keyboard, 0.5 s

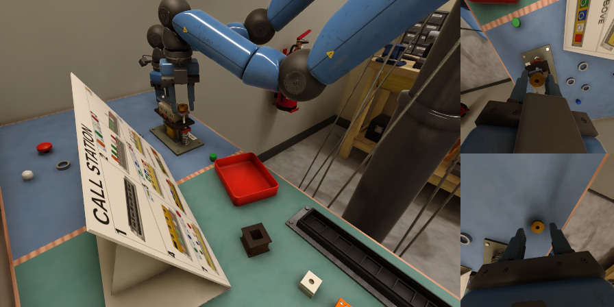R -220 396 835, -1 100 0, 32 0 95, 50. L -119 302 621, 0 100 0, -98 0 -22, 38. Base. Camera 440, 3 60 80, 100 -5 0

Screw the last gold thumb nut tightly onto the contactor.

L> q30 x36
